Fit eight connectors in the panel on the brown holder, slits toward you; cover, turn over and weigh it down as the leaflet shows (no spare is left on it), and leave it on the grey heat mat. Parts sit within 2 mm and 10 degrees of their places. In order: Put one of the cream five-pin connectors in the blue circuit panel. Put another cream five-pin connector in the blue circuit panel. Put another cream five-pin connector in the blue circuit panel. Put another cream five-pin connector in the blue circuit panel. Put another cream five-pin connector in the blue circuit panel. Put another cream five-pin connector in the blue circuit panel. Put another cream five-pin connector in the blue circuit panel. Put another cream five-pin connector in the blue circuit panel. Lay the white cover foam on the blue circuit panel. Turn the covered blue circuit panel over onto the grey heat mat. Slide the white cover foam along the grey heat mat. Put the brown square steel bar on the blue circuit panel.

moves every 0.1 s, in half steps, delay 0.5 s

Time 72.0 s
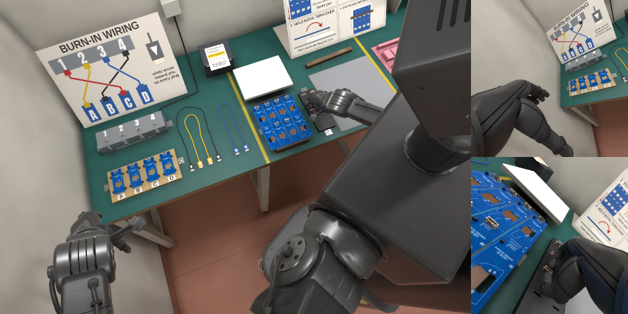C565 R547730401498600503466497594002t515529590i515550592m506536562r492534555l482532549e619675336 L422643278500600500576500435081t513510603i518411604m503410605r489410602l476412586e471586196

R502500501t501503499i501496499r500500497l501500498
R502488501t500503499m500500497l500500498
R502474501501498498500r500500498l500500498
R498454499497484495500i500496498m500500497r500500498l500500498
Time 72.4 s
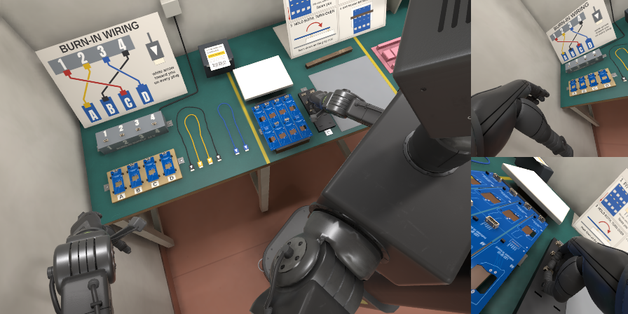C565 R547730401498600503466497594000t514531591i515547592m506536562r492534555l482532549e619675336 L422643278500600500576500435081t513510603i518411604m503410605r489410602l476412586e471586196

R492444498494462492500t500503499i500496498r500500498l500501498
R487448496487430488500m500500497r500500498e554450620
R483460495482404482500r500501498e553426661
R479472492479388479500
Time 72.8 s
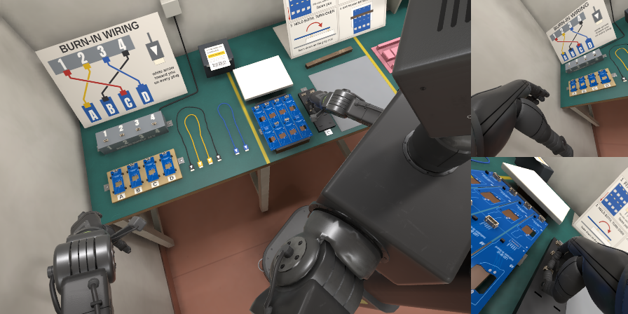C565 R547730401498600503466497594000t515532590i516546592m506537559r492534553l483533547e619675337 L422643278500600500576500435081t513510603i518411604m503410605r489410602l476412586e471586196

R478478491478380477500
R478482489483378480500
R480484490489378486500m500501500r499501499l500501499e468430618
R481488488493378494500e461454584
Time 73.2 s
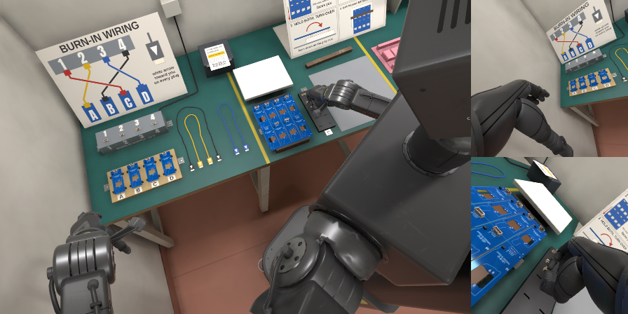C565 R546721400502600500449501586000t514531590i516546592m506537556r492533550l482533545e624672346 L422643278500600500576500435081t513510603i518411604m503410605r489410602l476412586e471586196

R481492488496376499500e453476561
R479496486498374501500e445494546
R479500487497374503500e438508534
R479504487491376510500e434506533
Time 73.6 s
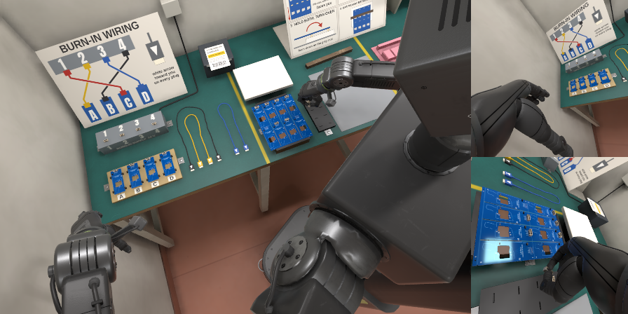C565 R542718398518598496407519533000t514531590i516546592m506537554r492534549l482534545e627657375 L422643278500600500576500435081t513510603i518411604m503410605r489410602l476412586e471586196

R481506488483378516500e431490542
R482506491474382524500e427476551
R485508494471384527500e418470553
R487510496469388528500e409474546
